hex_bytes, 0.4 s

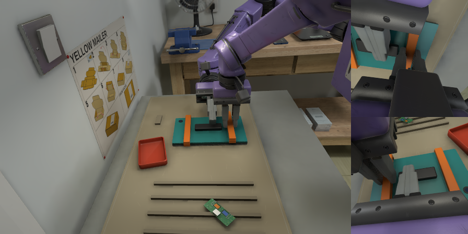R 70 394 573, -8 44 -90, -100 -1 8, 0. L 119 400 559, 0 100 0, 100 0 -8, 17. Base. Camera 449, -6 55 83, 99 10 0

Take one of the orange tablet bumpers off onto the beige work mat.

8707FE7C7800800800FEE7FA7FA7AD800800800FFF800800800
